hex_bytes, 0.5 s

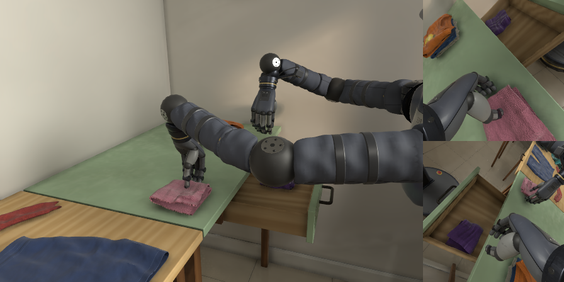R 197 300 1047, 14 95 28, -42 31 -85, 24, tips 15 27 125, 20 66 126, 4 67 126, -13 67 121, -27 69 109. L -69 376 785, -13 95 -28, -39 -31 -87, 46, tips 15 -17 125, 21 -77 126, 4 -77 125, -12 -78 121, -28 -79 110. Base. Camera 1201, -1 31 95, 100 4 0

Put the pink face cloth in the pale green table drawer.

800800800800800800BFC8008008008008008008008008008008008008008008007FC85582B6EC806802BC4801794800800868800800868800800867801801852800800800800
